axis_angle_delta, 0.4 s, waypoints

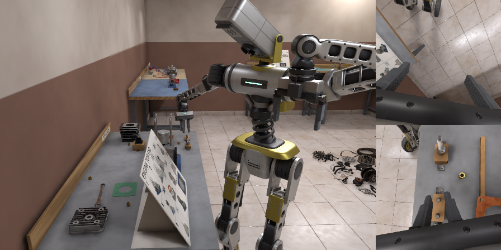R -129 -590 825, 23 41 -88, 87 -50 0, 24. L 330 270 1183, 0 0 -100, 0 100 0, 110. Base. Camera 1117 573 1431, -70 -64 -32, -68 73 0

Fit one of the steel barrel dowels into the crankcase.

right position: -0.3 0.4 -3.2
base: 0.0 0.0 0.0
